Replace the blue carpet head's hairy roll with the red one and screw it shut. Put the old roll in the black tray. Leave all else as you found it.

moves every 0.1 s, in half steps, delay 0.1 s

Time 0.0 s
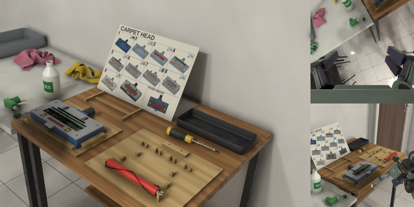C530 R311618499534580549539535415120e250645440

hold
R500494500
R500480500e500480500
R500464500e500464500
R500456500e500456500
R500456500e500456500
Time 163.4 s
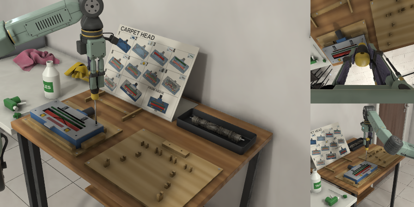C530 R455621505500600500532500405031e376593475

R498504502500620502500e500498498
R500504502500620502500e500500500
R500504500500620500500e498496498
R500504500502618500500e498500500
R500504500500618500500e500498498
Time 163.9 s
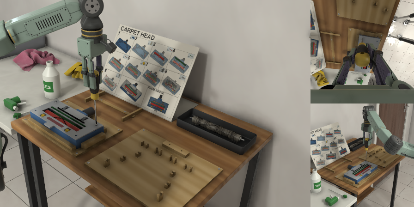C530 R454621505500600500430500428031e376593475

R500504502500620500500e500502500
R500504502500620500500e500498498
R500504500500620500500e498502500
R500504500500620500500e498498498
R500504500500620500500
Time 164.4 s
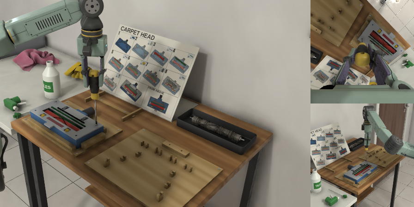C530 R454621505500600500404500529031e376592475

R500504500500620500500
R502502500500614500500e503506503
R500496502498568500500e498482492
R500488500498510500500
R500488500500450500500
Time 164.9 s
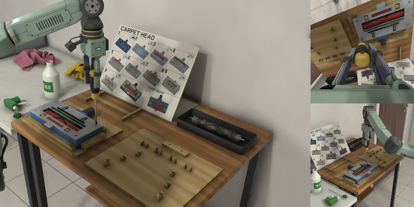C530 R454621506500600500448500586031e376593476

R500494500502404500500
R500498500500386500500
R500498500500384500500e496474484
R500500500500386500500
R500498500500384500500
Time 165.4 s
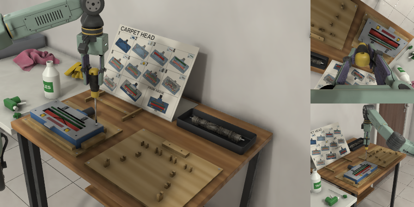C530 R454619505500600500401500514031e376586472

R500498500500386500500e498488492
R500498500502386500500e498506502
R500502500502388500500e498502500
R500500500500386500500e498498498
R500498500500388500500e500496498
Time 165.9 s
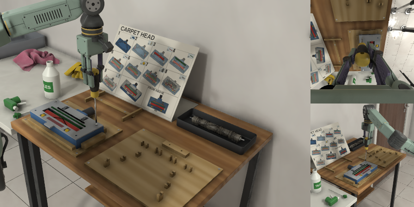C530 R454619505500600500439500421031e375583470

R500500500500384500500e500504502
R500500500500386500500e500500500
R500500500500386500500e498502500
R500498500500384500500e499494496
R500500500500384500500e500500500
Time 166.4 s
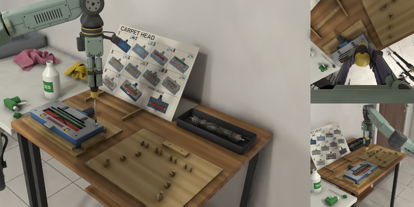C530 R454619505500600500539500408031e375583470

R500500500500386500500e500502500
R500500500500384500500e500502500
R500500500500386500500e500504502
R500498500500388500500e500496498
R500500500500388502500e501490496
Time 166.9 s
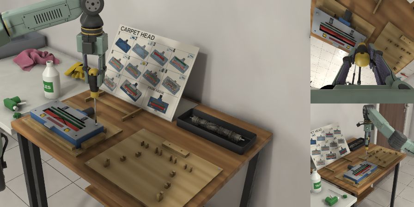C530 R454619505500600500599500488031e375584470

R500498500500388502500e500502502
R500500500500408500500e499506504
R500500500500432500500
R500500500500462500500
hold
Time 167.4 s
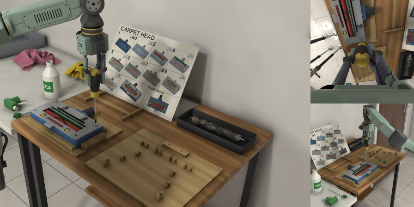C530 R454619505500600500576500565031e375582469

hold
hold
R500504500
R500508500500502500500
R500510500500512500500
R500508500500528500500
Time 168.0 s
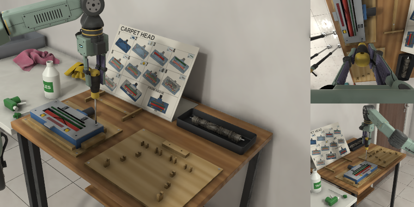C530 R455620506500600500576500565031e375582470

R500506500500564500500
R500504500500598500500
R500504500500614500500
R500504500498618500500
R498504500500620500500
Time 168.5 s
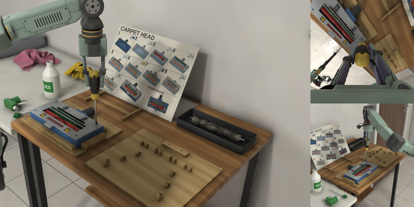C530 R455621505500600500600500506031e375589473

R498504500500618500500e501514506
R498504500500618502500e502500500
R500504500500618502500e502498500
R500504502500620502500e503506503
R498504502500618502500e502498500
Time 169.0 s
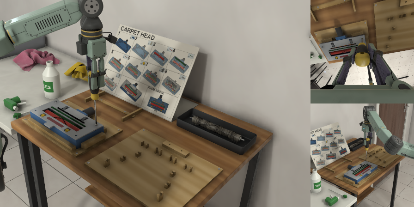C530 R454621505501600500541500409031e376593475

R498504502500618502500e500504502
R500504500500620500500e498496498
R500504500500620502500e500500500
R500504500502620500500e500496498
R500504502500620500500e500502500
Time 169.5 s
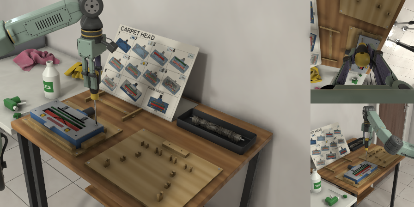C530 R454621505500600500448500415031e376593475

R500504502500620500500e500496498
R500504502500620500500e500502502
R500504500500616500500e498498498
R502504500500618500500
R502504500500620500500e500500500
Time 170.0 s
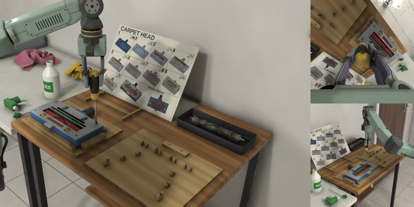C530 R454621505500600500400500507031e376592475

R502504500500620500500e500502500
R500502500500614498500
R500496500500568500500
R500488500498512500500
R500488500500450500500
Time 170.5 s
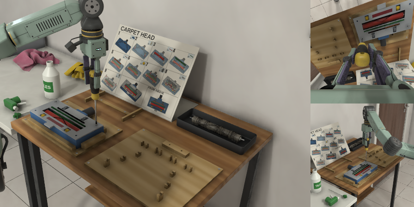C530 R454621505500600500448500585031e377595476

R500494500500404500500
R500498500500386500500e491462479
R500498500500386500500e492470483
R500498500502388500500
R500500500500386500500
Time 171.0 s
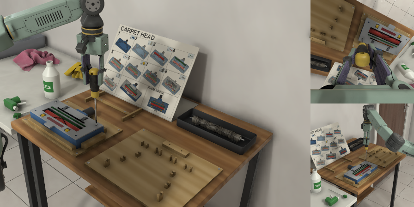C530 R454619505500600500401500513031e375586472

R500500500500386500500e497478486
R500500500500386500500e499492494
R500500500500386500500e500498498
R500500500500386500500e500498498
R500498500502386500500e498502500
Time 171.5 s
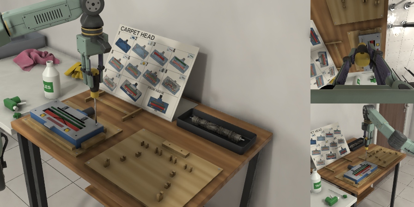C530 R454620505500600500431500427031e375583470

R500498500502386500500e500498498
R500500500500384500500e500504502
R500500500500386500500e500496498
R500500500500384500500e500500502
R500498500500384500500e500498500
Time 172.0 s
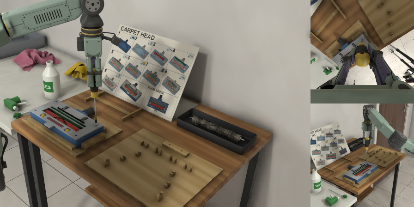C530 R454620505500600500529500404031e375583470

R500500500500384500500e500502502
R500500500500386500500e500504502
R500500500500388500500e500500500
R500500500500388500500e501492496
R500498500500386500500e500500500
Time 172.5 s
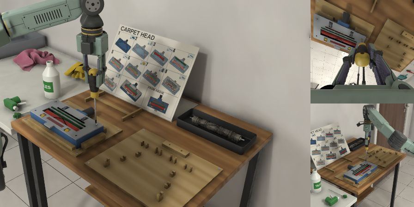C530 R454620505500600500598500479031e375583470

R500500500500388500500e500500500
R500500500500408500500e500498498
R500500500500434500500e501508504
R500498500500464500500
R500500500
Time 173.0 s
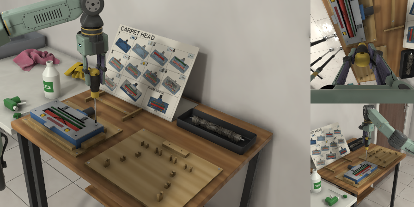C530 R454620505500600500576500565031e375584470

hold
hold
R500504500
R500508500
R500510500500510500500
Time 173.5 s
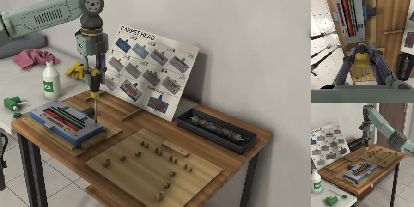C530 R454620505500600500575500566031e375584470

R500508500500528500500
R500506500498566500500
R500504500498598502500
R500504500498616502500e508544525
R498504500498618500500e504538520
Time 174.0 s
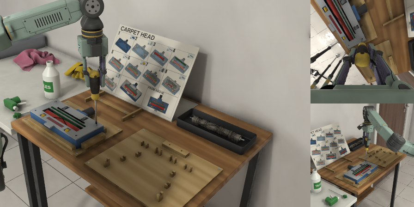C530 R455621505500600500596500528031e375588473

R498504500498622500500e499514506
R498504500500618500500e500502500
R498504500500618502500e500498498
R498504500500618502500e502502502
R500504500500620502500e502496500
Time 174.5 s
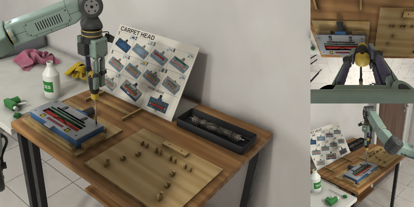C530 R454621505501600500569499427031e376593475

R500504500500620502500e502498500
R498504502500618502500e502496500
R498504502500618502500e500502502
R498504502500620502500e500498500
R500504502500618502500
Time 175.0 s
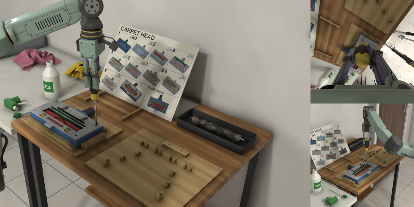C530 R454621505501600500467500406031e376593475

R500504502500622500500e500498498
R500504500500620500500
R500504500500618500500e497496497
R500504500500618500500e500500500
R500504500500618500500e497496497
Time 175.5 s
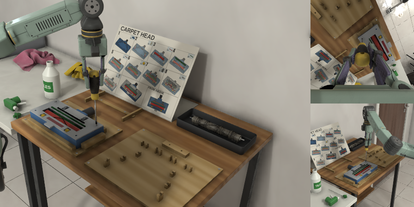C530 R454621505500600500401500487031e376593475

R500504500500620500500e500504502
R500504500500620500500
R500502500500612500500
R500496502498570500500
R500488500498512500500
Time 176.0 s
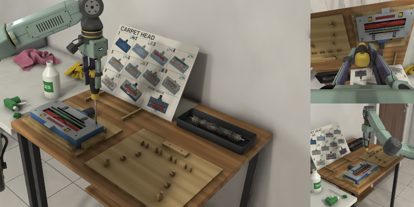C530 R454621505500600500446500584031e377597477

R500488500500450500500
R500494500502404500500
R500498500500386500500e489462480
R500498500500386500500
R500498500500386500500
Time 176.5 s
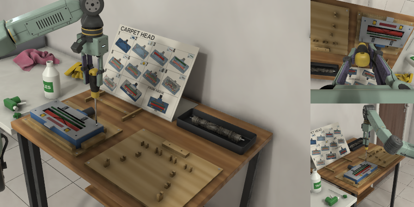C530 R454620505500600500410500544031e376591475

R500500500500386500500e495478487
R500500500500384500500
R500500500502386500500e495478485
R500498500502384500500e496488491
R500498500500386500500e499494494
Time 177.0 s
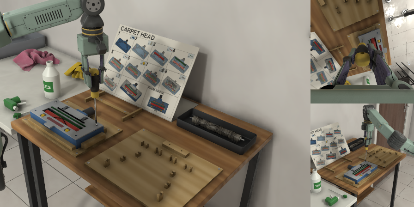C530 R454620505500600500424500435031e375583470

R500500500500386500500e500498498
R500500500500386500500e498504502
R500500500500388500500e498500500
R500500500500386500500e498504502
R500500500500386500500e500500500
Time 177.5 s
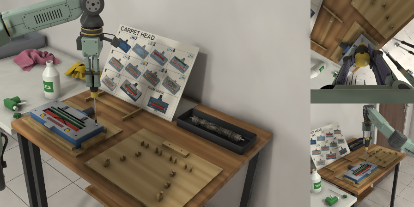C530 R454620505500600500509500400031e375583470

R500500500500384500500e500504502
R500498500500384500500e499496496
R500498500500388500500e500500500
R500498500500386502500e500502502
R500500500500386500500e500500500
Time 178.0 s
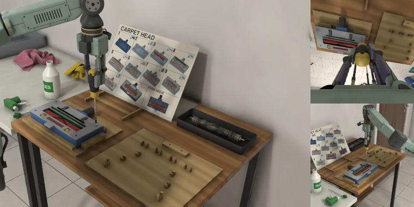C530 R454620505500600500591500458031e375583470

R500500500500384500500e499496496
R500500500500390500500e500498498
R500500500500410500500e501504504
R500500500500434500500
R500500500500464500500
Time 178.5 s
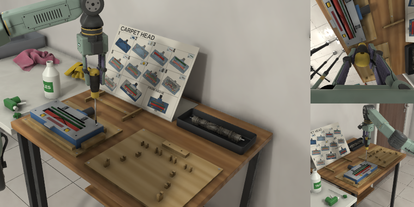C530 R454620505500600500582500558031e375583470

hold
hold
hold
R498504500
R498508500
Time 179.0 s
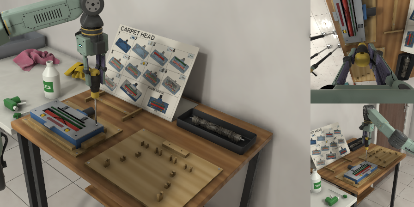C530 R454620505500600500575500566031e375582470

R500510500500512500500
R500508500500528500500
R500506500500564502500
R500504500500598502500
R500504500498614502500
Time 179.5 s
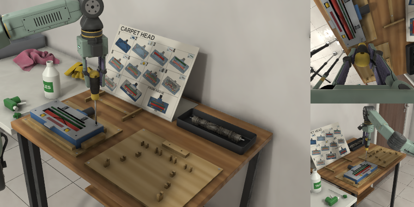C530 R455621505500600501597500526031e375587472

R498504500498616500500e507544523
R498504500498620500500e503528514
R498504500500620502500e501512506
R500504500500618502500e502496500
R500504500500618502500e502500502
